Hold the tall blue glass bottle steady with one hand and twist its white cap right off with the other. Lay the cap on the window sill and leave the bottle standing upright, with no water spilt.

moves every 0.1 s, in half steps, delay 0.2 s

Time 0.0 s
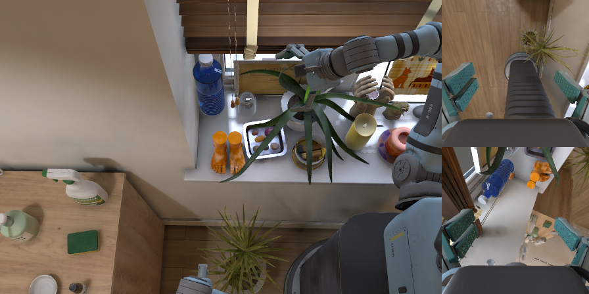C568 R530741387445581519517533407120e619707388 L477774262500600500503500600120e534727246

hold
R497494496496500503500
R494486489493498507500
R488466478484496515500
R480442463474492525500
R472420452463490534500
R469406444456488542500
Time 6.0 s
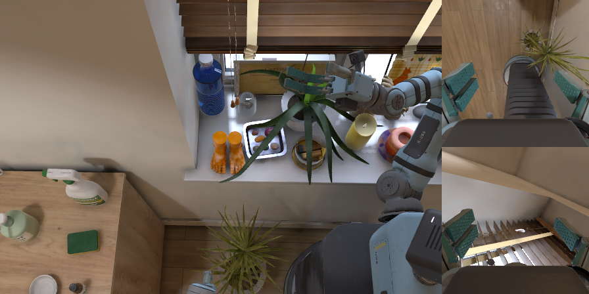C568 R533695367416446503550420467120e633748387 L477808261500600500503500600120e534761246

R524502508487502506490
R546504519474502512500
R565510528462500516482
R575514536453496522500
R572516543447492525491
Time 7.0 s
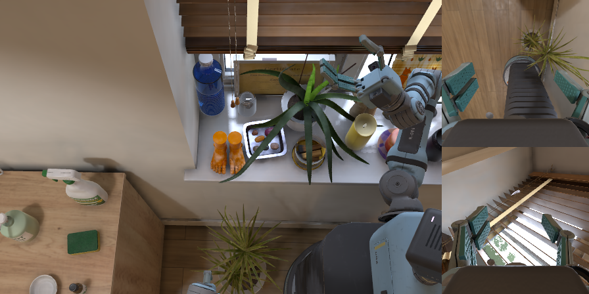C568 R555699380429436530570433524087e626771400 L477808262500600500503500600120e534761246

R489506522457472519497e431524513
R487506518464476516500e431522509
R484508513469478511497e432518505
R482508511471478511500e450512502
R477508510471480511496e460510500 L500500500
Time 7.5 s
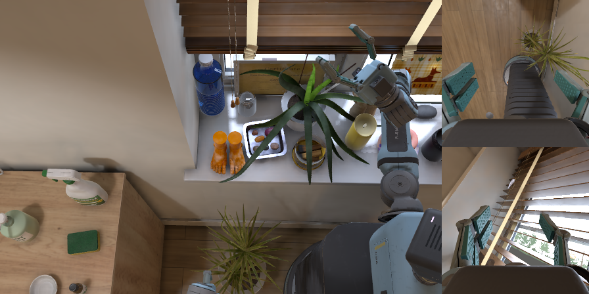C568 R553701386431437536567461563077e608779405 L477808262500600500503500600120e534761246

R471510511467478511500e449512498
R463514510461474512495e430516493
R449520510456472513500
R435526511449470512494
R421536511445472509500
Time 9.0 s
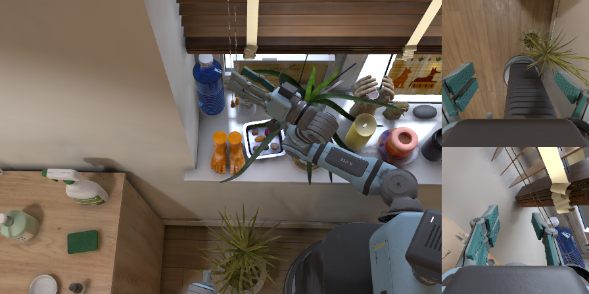C568 R500743392420501560551556566055e543800372 L477808262500600500503500600120e534761246

R450626504475522457500
R459626509480524455500
R465628512486526454500
R474626516492526453500
R481622521498524452500
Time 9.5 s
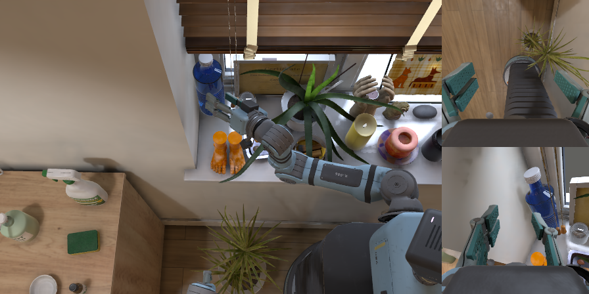C568 R485779393445545570583540539055e537810354 L477808262500600500503500600120e534761246

R488612526504520453500
R495596529507516458500
R500568524507510470500
R503542516505504481500
R501520508503500491500
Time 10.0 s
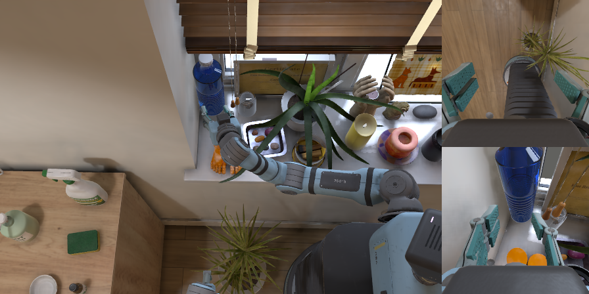C568 R482806400479558579597504523055e537814349 L477808262500600500503500600120e534761246

R501506504
hold
hold
hold
hold
R500500502
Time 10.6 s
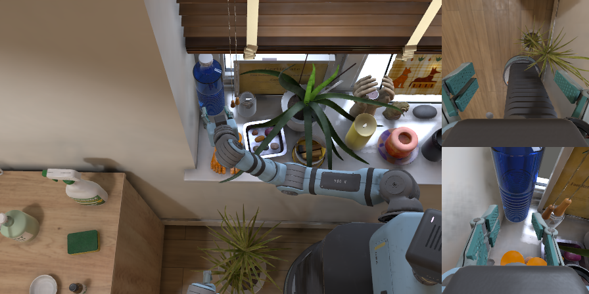C568 R482809401481558579597500523055e538815349 L477808262500600500503500600120e534762246

hold
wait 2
R500496500 L500498500
R500488500e500488500 L500490500e500488500
R502478500e500478500 L502478500e502472500
R502466500e500466500 L502466500e500464500
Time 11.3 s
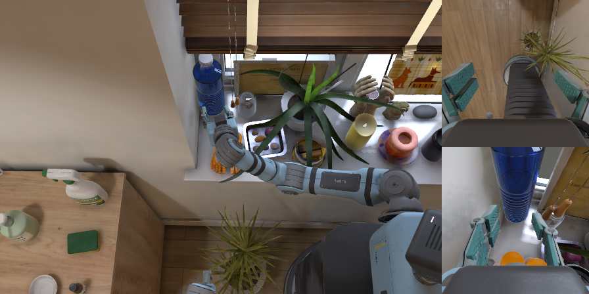C568 R482809401481558580597500523055e538815349 L477808262500600500503500600120e534762246

R502458500e498460498 L502456500e498468500
R500450500e498452498 L500450500e494474501
R500452500e498454498 L500452500e494472501
R500456500e500458498 L500458500e498464500
R500458500e500458498 L500460500e500460500
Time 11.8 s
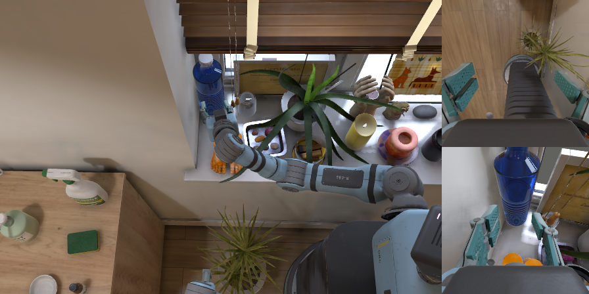C568 R482799401481558580597500523055e538806349 L477798262500600500503500600120e534754246

R500458500e500458498 L500458500e500458500
R502458500e500458498 L500458500e500460500
R502456500e500458498 L500456500e500458500
R500456500e500456498 L500456500e500454500
R500456500e500456498 L500456500e500452500
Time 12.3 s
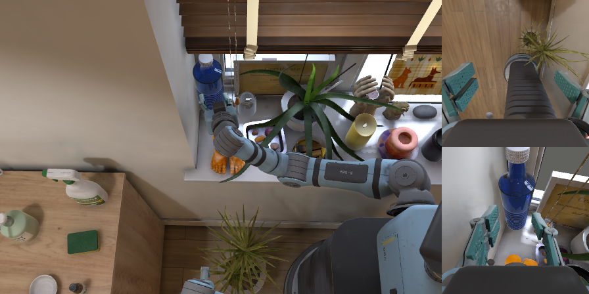C568 R482787401481558580597500523055e537794349 L477787262500600500503500600120e533744246

R500454500e500454498 L500454500e500454500
R502454500e500454498 L500454498e500456500
R502452500e500454498 L500452498e500454500
R500454500e500454498 L500454500e500454500
R500456500e500454498 L500456500e500454500
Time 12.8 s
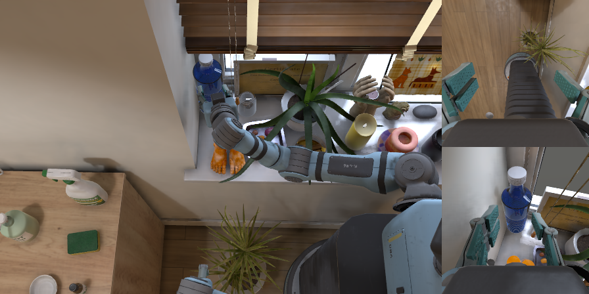C568 R482775401481558580597500523055e537782349 L477774262500600500503500600120e533731246

R500458500e500456498 L500458500e502450500
R500464500e502462498 L500464500e504444499
R500474500e504472499 L500474500e506448501
R502486500 L500486500e504470499
hold
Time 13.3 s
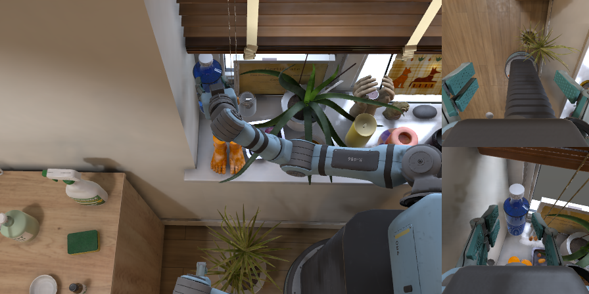C568 R482763401481558580597500523055e538769349 L477762262500600500503500600120e534715246

hold
hold
hold
hold
R500506510
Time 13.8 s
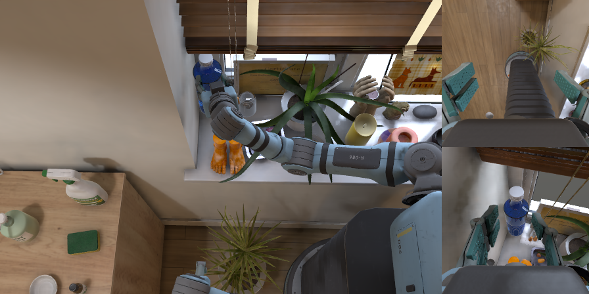C568 R482762401481558580597500523055e538768350 L477761262500600500503500600120e534714246

R496514523500500500497
R491528544
R488538561
R487544569500500500500
R487542569
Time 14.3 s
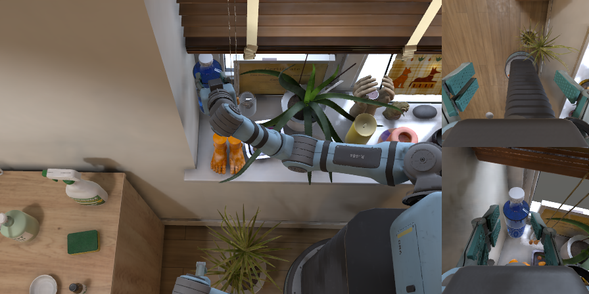C568 R481766408482558580597500523052e540768355 L477761261500600500503500600120e534715246

R488540561
R489536555
R491532546
R490528540
R491522534
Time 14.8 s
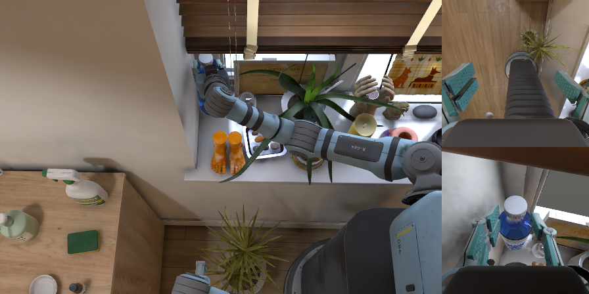C568 R477778425483558580598499522052e541765362 L477761262500600500503500600120e534714246

R494516525
R495510517
R496506511
hold
hold
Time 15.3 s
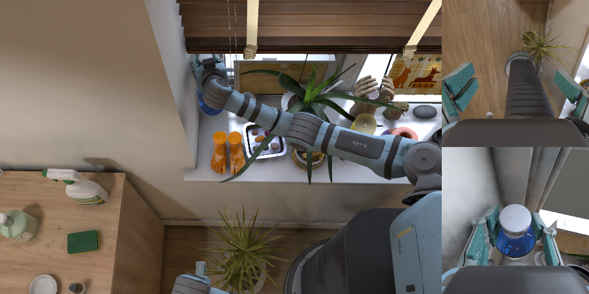C568 R476783432482558580597500522052e541761364 L477761262500600500503500600120e534715246

R500498500500500500460
R500498500500500500460
R500498500500500500460
R502500500500500500460
R500500500500500500490
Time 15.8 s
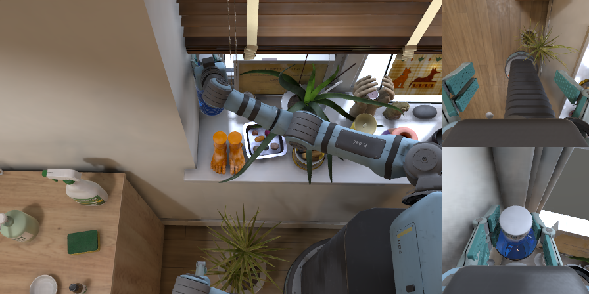C568 R475783432482558580597500522044e541761364 L477761262500600500503500600120e534715246

R500500500500500500490
R500500500500498500490
hold
hold
R500500500500500500500
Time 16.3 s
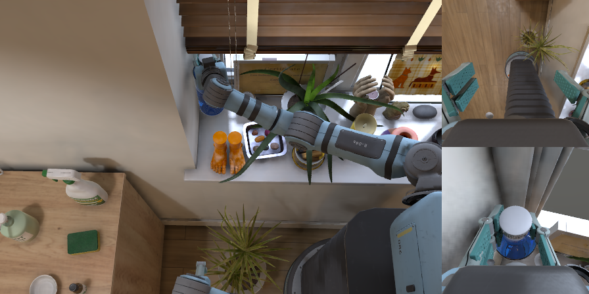C568 R476783432482558580597500523038e541761364 L477761262500600500503500600120e534715246

hold
hold
R500496498
R501492494
R501484484
R505476467
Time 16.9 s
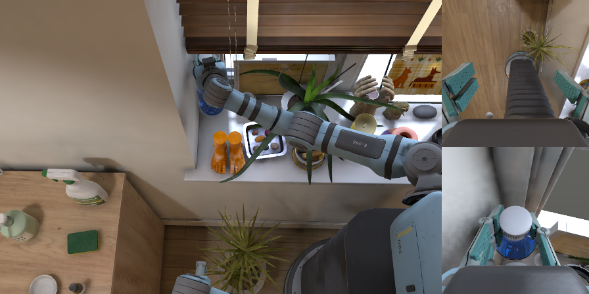C568 R476783432482558580597500523038e541761364 L477761262500600500503500600120e534715246

R508470448 L501498496504502501500
R509466434 L499500496509504503500
R511456431 L492502501513508504500
R511450433 L483506509519512507500
R507442446 L476508514526516508500
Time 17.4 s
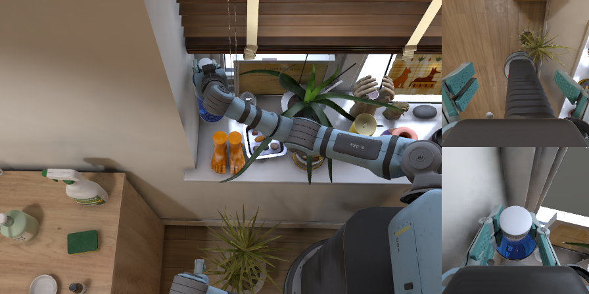C568 R476781424481558579597500523038e541767361 L476762263500600502505498600120e534714245

R503430459502498502500 L473510519528518510500
R503416467502496502500 L471510519530518511500
R503408471502494502500 L473510519531518513500e489536480
R503408471500492502500 L474508516529518516500e491526481
R504410465500488502500 L476508514527518516500
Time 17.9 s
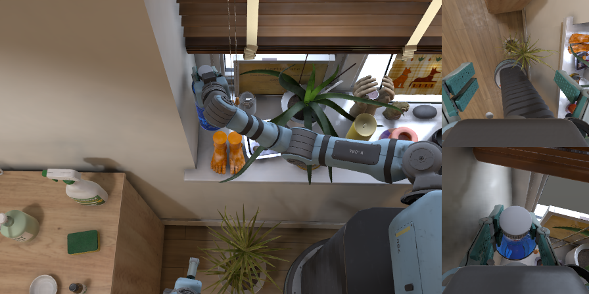C568 R477765411479558579597500526038e538764354 L469765268494596527522475594120e530724240

R504424449502484502500 L476508516527518518500
R503442433502482502500 L476506514527516518500
R500464415500480502500 L478506514527516518500
R498478399500476500500 L478508512528516520500
R498490389500476500500 L480508511526516520500
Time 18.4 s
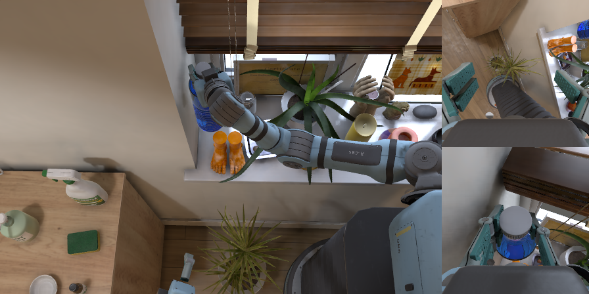C568 R477749401470557576593500537038e535760350 L463767273488587548539460583120e528729236

R498496389500476500500 L484508511526514522500
R496500389500474500500 L487510510526514522500
R493504396498472500500 L491512510524514522500
R485506407498468500500 L495512509524514524500
R477508421500466500500 L497514509524512524500
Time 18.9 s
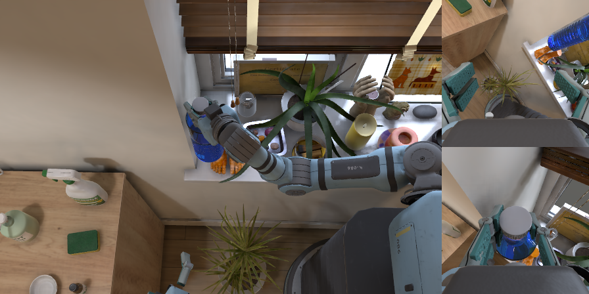C568 R475749371452557566580499559038e535767330 L457770277483569570560451563120e527742231

R470508428500464502500 L501516508523512527500
R468510430500460502500 L503516508523510527500
R467510432498460502500 L509518505523508527500
R469510434500460502500 L513520504521506529500
R471508432500460502500 L517522503519504531500
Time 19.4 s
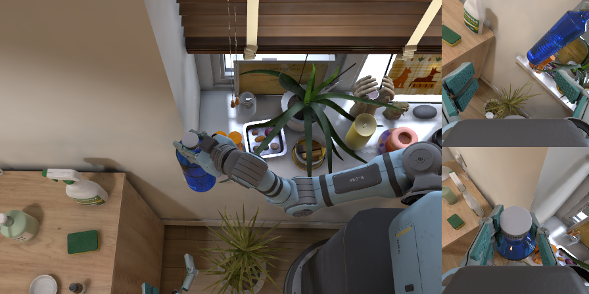C568 R468753353435558550560500580038e537771323 L456774279478551583576455547120e528756229

R471508432500460502500 L521524503517502530500
R475508433498460500500 L523528502517498530500
R479508433498458502500 L523532502515494532500
R489506431498458502500 L523536502513490530500
R497504430500460502500 L523536504513486528500
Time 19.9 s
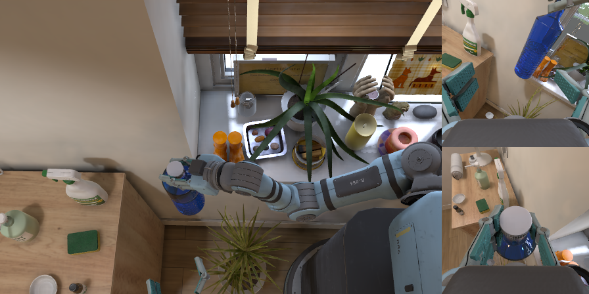C568 R458759336422558524529499596038e539774321 L459781281469530590587471539120e536777227

R503506429500460500500 L523538504510480527500
R505504428498460502500 L523540504508478525500
R505504428498460502500 L523540504508474523500
R505504428498458500500 L523538504507472521500
R505504430498458500500 L523534502505474515500
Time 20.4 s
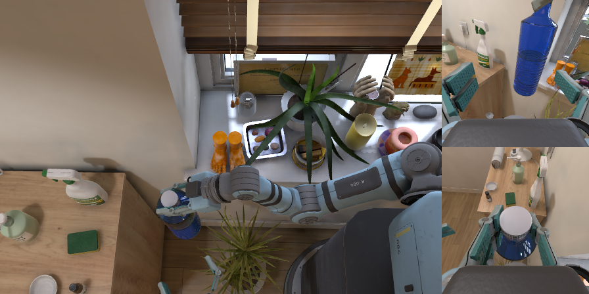C568 R455764318419558495493500600038e541777320 L464792282451511586586490550120e552796229

R505504430498460502500 L520528501502476512500
R506504434498462502500 L516518499501482508500
R506502440500464502500 L512512498501490506500
R505496457500474500500 L508504497500496502500
R506494473500484500500
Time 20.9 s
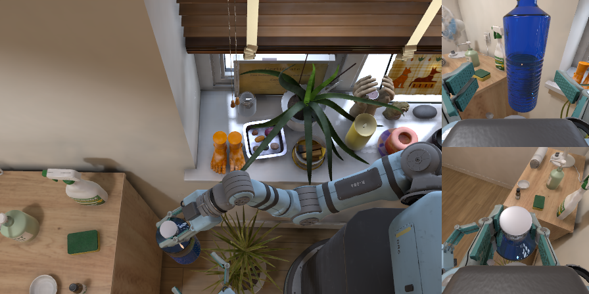C568 R455768300426558467459500591038e541777319 L468800282432501573573500568120e568805236

R506490487498492502500
hold
hold
hold
hold
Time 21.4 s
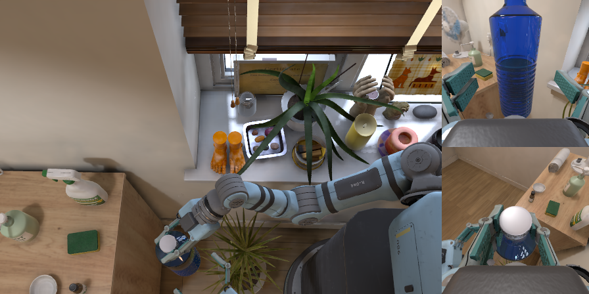C568 R455769293431557456447500585038e541776319 L469801282430500572572500570120e569806236

hold
R508490497
R510488496 L508496501
hold
hold
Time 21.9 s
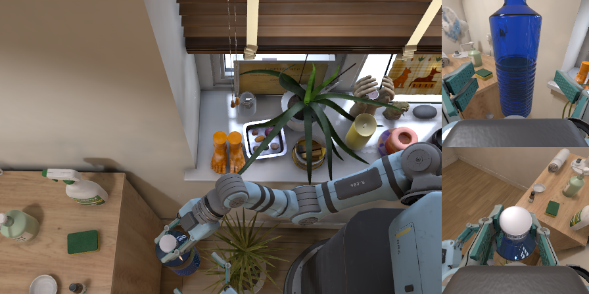C568 R455769293431557457447500585038e541776319 L469801282431501572572500569120e569806236

L504496499
hold
L502498500
L497498507
L490496516
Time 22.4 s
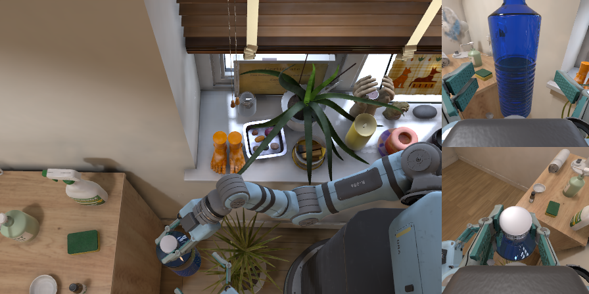C568 R456768293431557456447500585038e541776319 L469801282431501572572500569120e569806237

L478496528
L466498538
L460498543
L460498543
L465498536
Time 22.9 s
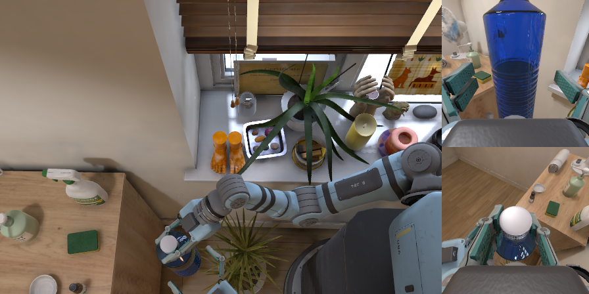C568 R456768293431557457447500585038e541776319 L463801287431500572572500569120e564802240

L474498529
L485496519
L494496511
L499498504
hold
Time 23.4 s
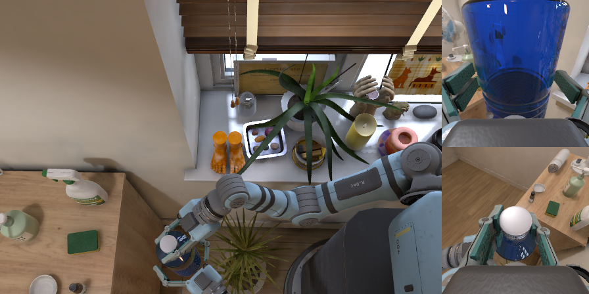C568 R455769293431557457447500585038e541776319 L454801296431500572572500569120e554794244

hold
L504498499500500500460
L506496499500500500460
L506496499500500500460
L504498499500500502460
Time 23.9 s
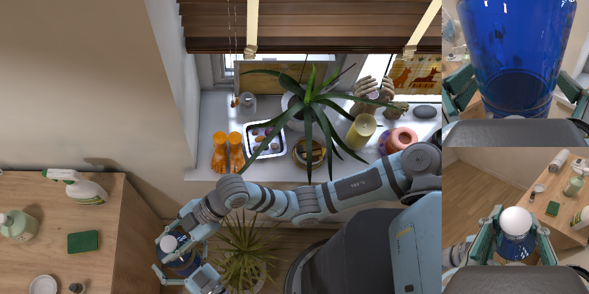C568 R455769293431557456447500585038e541776319 L454801297431500572572500569118e553793244

L504498499500500502460
L504498499500498500490
L504496499500498500490
L504496499500500500490
hold
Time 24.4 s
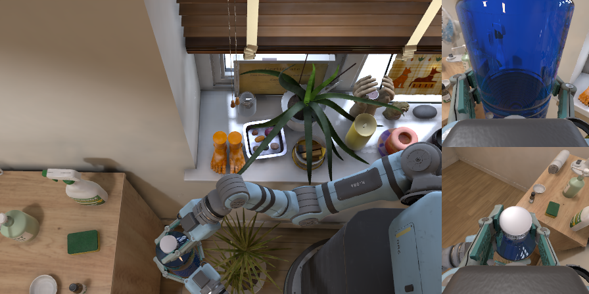C568 R455769293431557456447500585038e541776319 L454801297430501572572500570089e553793244

hold
hold
hold
R506496501502500500534
hold
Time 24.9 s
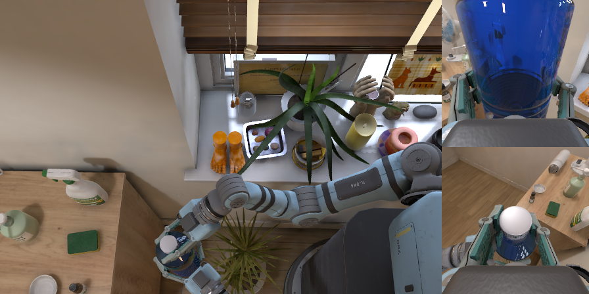C568 R455768293431557456447500585038e541776319 L454801297431500572572500569089e553793244

hold
hold
hold
R504500499
R506498499495504495500 L504492501500500502500
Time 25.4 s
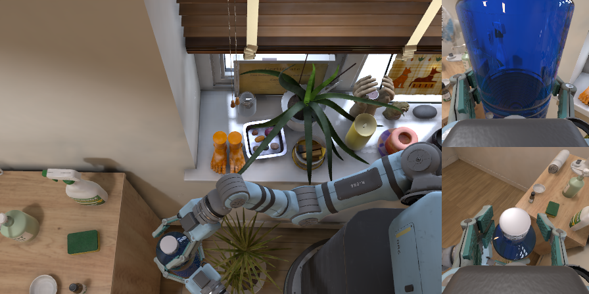C568 R456768293431557457447500585072e540775319 L454801297431500572572500569089e553793244

R506492501487512484500 L502494502498500502500
R509486505476526467500 L502496500495500505500
R513480508466540451500 L502496500493500507500
R518478511460554440500 L502500500491500510500
R521482515460566431500 L500500502489500510500
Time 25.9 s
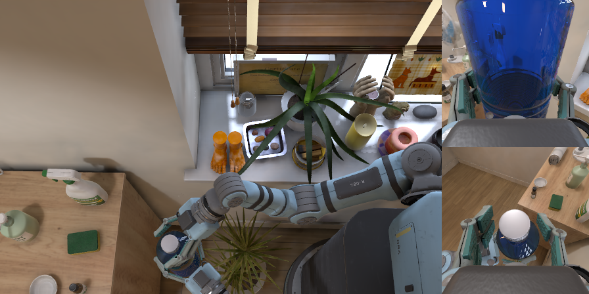C568 R456767293434562457456514589072e539772319 L454801297430500572572503569089e553793244

R523488519464574429500 L500500502487500510500
R523496519468580430500 L500500502488500512500
R523504519473586433500 L500498500488500512500
R523506519478592437500 L500500500487500510500
R521506517481594444500 L502500502489500510500
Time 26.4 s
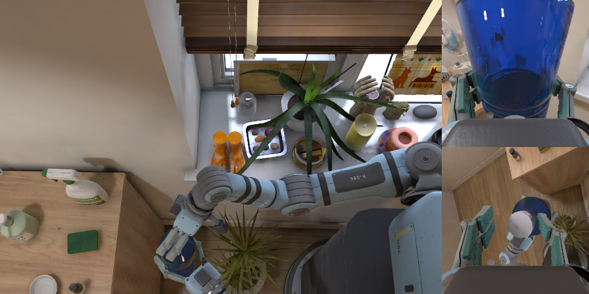C568 R460764297456583467534549580072e532754321 L453803297430499572571517569089e552793244

R518504513484598454500 L502498502491500508500
R513502508482602462500 L502496502493500505500
R511500504479606469500
R508498501478608475500
R504496499476608478500
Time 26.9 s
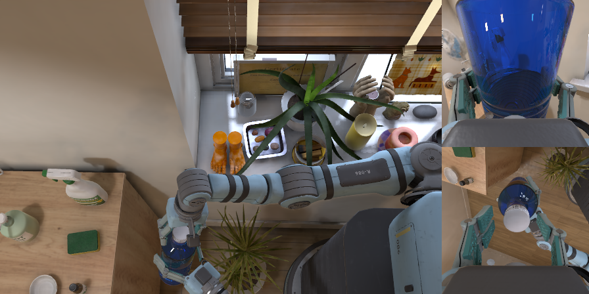C568 R464767301478595480598521496072e531737321 L453804298430499572568529567089e551792244

R504496499479596481500
R504496499483576484500
R504498499488552490500
hold
R506498499498504500500
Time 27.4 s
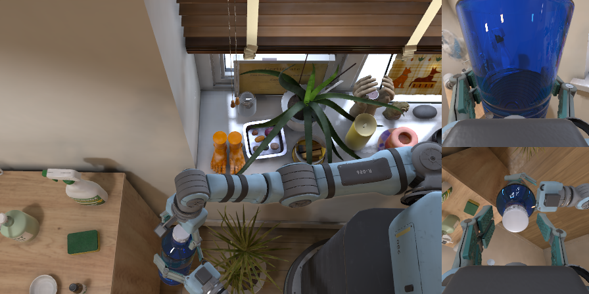C568 R464767302479596480562497421072e531735321 L453804298430499572569528567089e551792244

hold
hold
hold
hold
hold
R506498501
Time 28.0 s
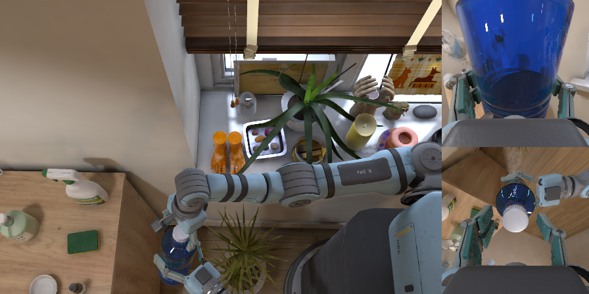C568 R464767302479596480558495418072e531736321 L453804298430499572569528567089e551792244

hold
hold
hold
R506494497500500500481
R505494495500500500460
R506494497500500502460
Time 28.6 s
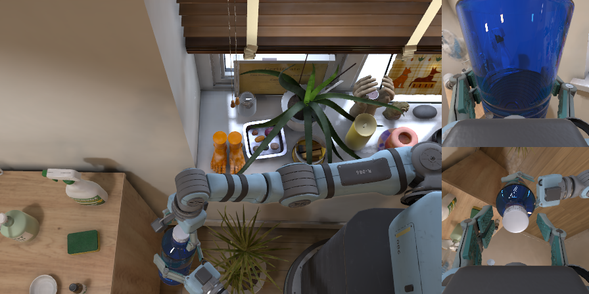C568 R464767302479596480558495418072e531737321 L453804298430499572569528567089e551792244

R506496499500500502460
R506496499500500500460
R506498499500500500490
R506498499500500500490
R506498499500496500490
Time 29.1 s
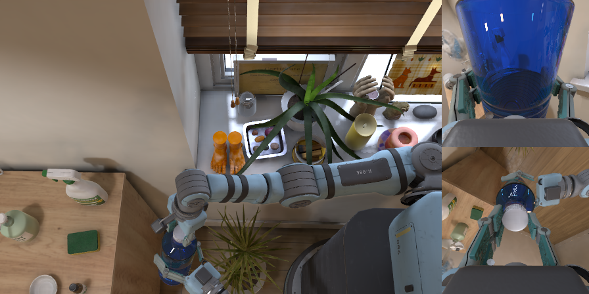C568 R464767301479596480558496418039e531736321 L453804298430499572569528567089e551792244

R506496499505480503500
R506496499510458509500
R506498499517426516500
R506498499522402521500
R506496499524392524500
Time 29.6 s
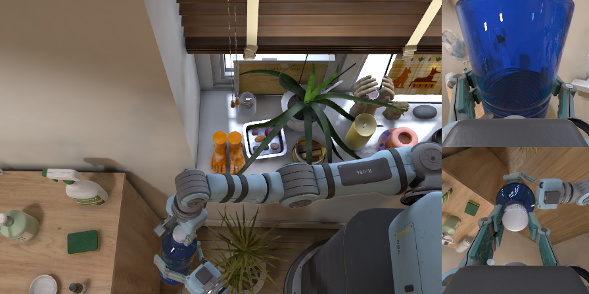C568 R464767301479596480573501431039e531736321 L453804298429499570567528569089e552792245

R504496499524392524500 L502494500
R504498499524392524500
R504496501524394524500
R504496501524394524500
R502496500525394526500
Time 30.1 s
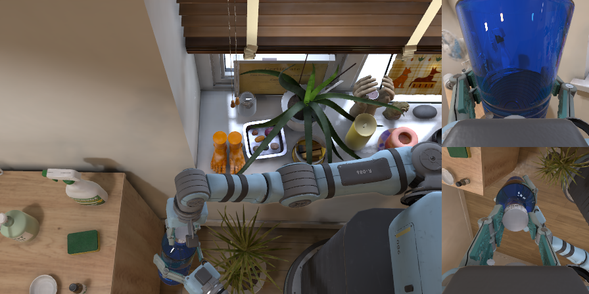C568 R464766301480596479593525525039e531736321 L453804298430499572569528567089e551792244

R502496500525394526500
R500496500525394526500
R500496498523392527500
R500496498523392527500
R502496498523392527500
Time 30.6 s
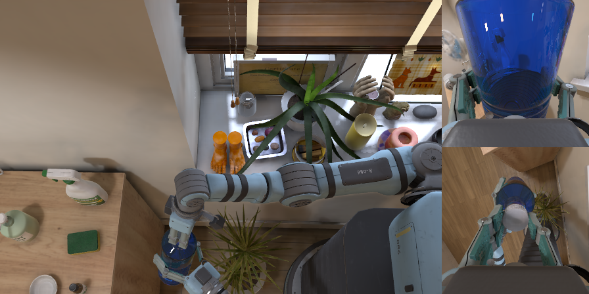C568 R465766302481596480522524594039e531735321 L453804298430499572569528567089e551792244

R502496498523390527500
R502496498520392525500
R502496498520392525500
R501496496520394525500
R503496495522390525500
